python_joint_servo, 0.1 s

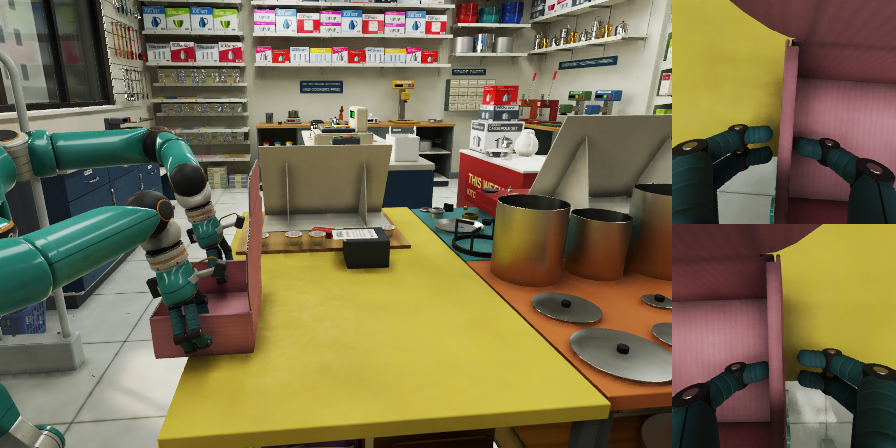R joints 89 55 -61 104 -113 86 -24, 554 -135 851, 27 1 -96, 3 -100 -1, 26, tips 0 -22 130, 12 21 130, -12 21 130. L joints 104 54 -80 101 -104 78 -16, 555 115 855, 25 3 -97, 3 -100 -2, 21, tips 0 20 130, 12 -19 130, -12 -18 130. Torso joints 414. Base. Camera 714 -809 1254, 9 95 -29, 100 -10 0
right.servo_j([1.551, 0.955, -1.067, 1.818, -1.964, 1.506, -0.426])
right.gripper.move(0.026)
right.move_thumb(0.000, -0.022, 0.130)
right.move_index(0.012, 0.021, 0.130)
right.move_middle(-0.012, 0.021, 0.130)
left.servo_j([1.815, 0.941, -1.393, 1.770, -1.821, 1.368, -0.272])
left.gripper.move(0.021)
left.move_thumb(0.000, 0.020, 0.130)
left.move_index(0.012, -0.019, 0.130)
left.move_middle(-0.012, -0.018, 0.130)
torso.move(0.414)
base.move(0.000, 0.000, 0.000)

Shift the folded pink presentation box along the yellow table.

right.servo_j([1.549, 0.954, -1.067, 1.818, -1.965, 1.505, -0.426])
right.gripper.move(0.025)
right.move_thumb(0.000, -0.020, 0.130)
right.move_index(0.012, 0.020, 0.130)
right.move_middle(-0.012, 0.019, 0.130)
left.servo_j([1.814, 0.940, -1.394, 1.770, -1.822, 1.367, -0.272])
left.gripper.move(0.020)
left.move_thumb(0.000, 0.018, 0.130)
left.move_index(0.012, -0.017, 0.130)
left.move_middle(-0.012, -0.017, 0.131)
